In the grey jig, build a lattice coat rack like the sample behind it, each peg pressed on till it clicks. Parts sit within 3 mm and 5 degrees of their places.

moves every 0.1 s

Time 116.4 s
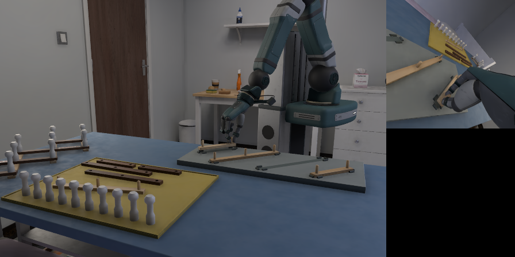C513 R528571535493600501414494449000t515536624i516555625m507544569e595444573

R500502500499501500500
R501504499
R501505499
R500503499
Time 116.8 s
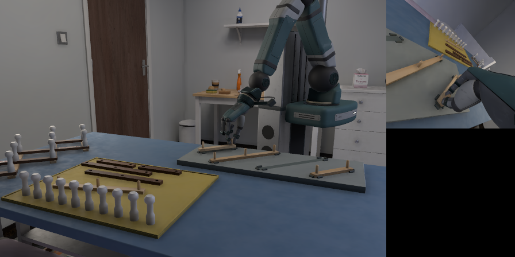C513 R528572535493600500414494450000t515536624i516555625m507544569e594445573

R500502499
R501501500
R501501501
R501501502
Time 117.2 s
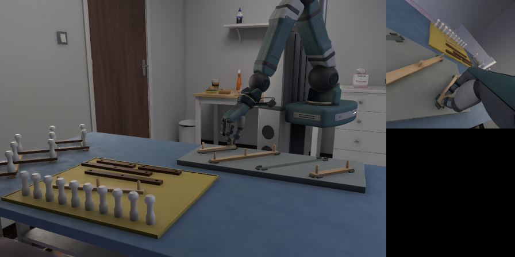C513 R529573535493600500414494450000t515536624i516555625m507544569e593445573

R500501501
R499501501
R498501500
R499501499
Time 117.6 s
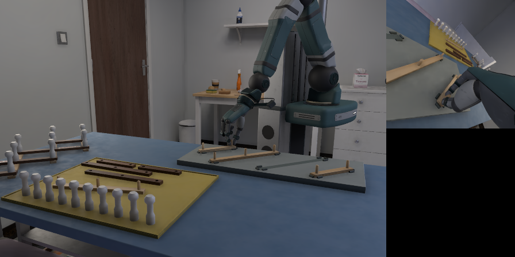C513 R528573535493600500414494450000t515535624i517555625m507544569e593445572

R500501499
hold
R500501500
hold
hold
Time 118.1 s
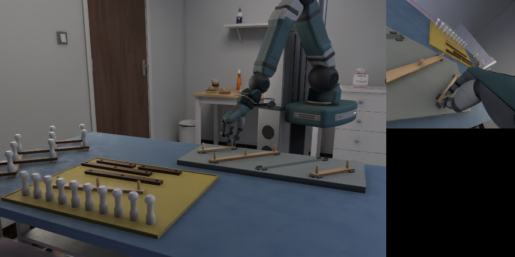C513 R528574535493600500414494450000t515535624i517554625m507544569e592445572

Ri500499500m500500499
Rt500501500
Rt500499500i500501500m500500501
Rt500497500i500503500m500500501
Rt500495500i499505500
hold
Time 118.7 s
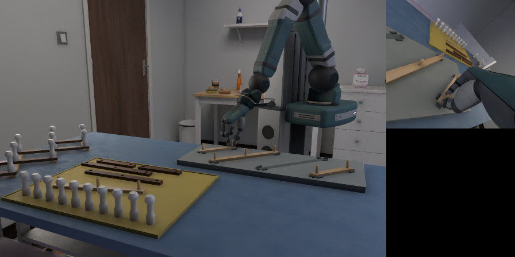C513 R528574535493600500414494450004t515532624i516557625m507544569e592445572

Rt500499500i499505500m500500502
hold
Rm500499503
Rm499500502
Rm499500502
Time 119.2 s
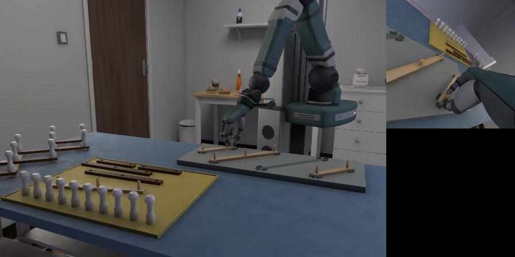C513 R528574535493600500414494450007t515531624i515562625m506544573e592445572

hold
R500498500m500500501
R500489500
R501477499
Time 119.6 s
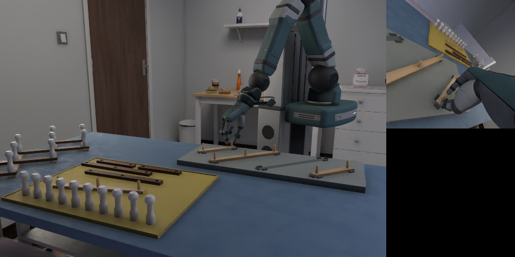C513 R528571535493600500414494450007t515531624i515562625m506544574e594445573

R504465495500499500500
R508460489500497500500
R516465477500493500500
R525474466500490499500
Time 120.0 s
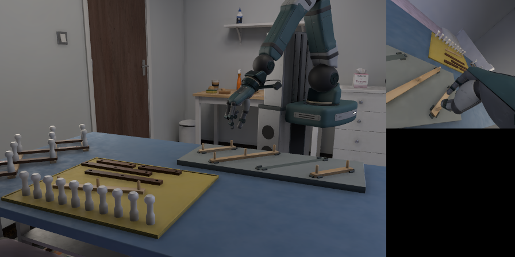C513 R533556529493600500418494444007t515531624i515562625m506544574e607439578

R532484460500488499500
R536492459500487499500
R539498460500486499500
R542500460500486498500
